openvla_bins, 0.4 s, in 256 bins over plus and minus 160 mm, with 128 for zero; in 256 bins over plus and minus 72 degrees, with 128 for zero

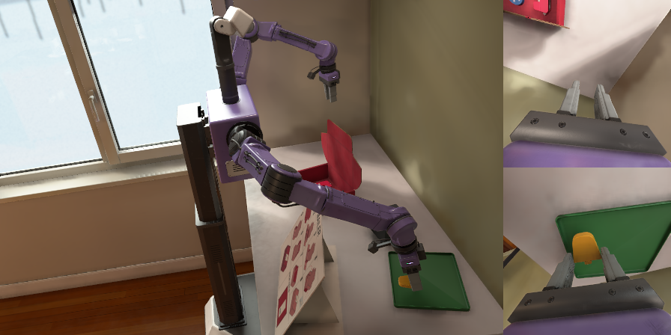R 472 323 1254, 37 83 43, 12 -50 86, 51. L 347 -306 1890, 20 84 51, -31 -44 84, 30. Base. Camera 1825, -13 -86 -49

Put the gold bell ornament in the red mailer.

117 65 182 129 128 132 112 128 128 128 128 128 128 81 128 128 128
